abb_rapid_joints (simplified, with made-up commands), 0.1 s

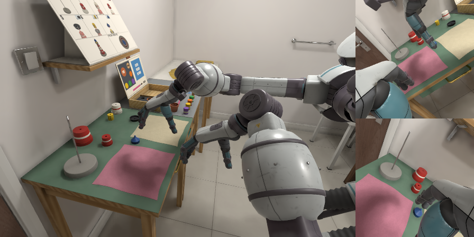R joints 116 20 -68 95 46 -95 64, 835 60 941, 0 -1 -100, 100 -1 0, 119, tips 21 -14 152, 30 130 154, 6 130 154. L joints 90 52 -39 137 53 -105 60, 615 193 929, 0 0 -100, -100 0 0, 119, tips 22 14 152, 30 -130 154, 6 -130 154. Torso joints 285. Base. Camera 611 691 1359, 19 -85 -49, -97 -24 3
T_ROB_R: MoveAbsJ [115.7,20.1,-67.9,95.0,46.4,-95.4,64.4], v10, fine, tool0;
T_ROB_R: g_MoveTo 119.0;
T_ROB_R: Set_thumb [21.4,-13.6,151.9];
T_ROB_R: Set_index [29.9,129.7,153.6];
T_ROB_R: Set_middle [5.8,130.3,154.5];
T_ROB_L: MoveAbsJ [89.9,52.0,-38.7,136.9,53.1,-105.3,60.4], v10, fine, tool0;
T_ROB_L: g_MoveTo 119.0;
T_ROB_L: Set_thumb [21.5,13.6,151.9];
T_ROB_L: Set_index [29.9,-129.6,153.6];
T_ROB_L: Set_middle [5.8,-130.1,154.5];
Set_torso [285.0];
Set_base [0.0,0.0,0.0];

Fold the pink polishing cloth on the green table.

T_ROB_R: MoveAbsJ [115.4,20.2,-68.0,95.0,46.1,-95.1,64.4], v20, fine, tool0;
T_ROB_R: Set_thumb [21.4,-10.1,152.9];
T_ROB_R: Set_index [29.9,125.7,154.6];
T_ROB_R: Set_middle [5.8,126.3,154.5];
T_ROB_L: MoveAbsJ [91.9,53.5,-41.7,134.2,53.2,-101.7,59.6], v150, fine, tool0;
T_ROB_L: Set_thumb [21.5,10.1,152.9];
T_ROB_L: Set_index [29.9,-125.6,154.6];
T_ROB_L: Set_middle [5.8,-126.1,154.5];
Set_torso [284.2];
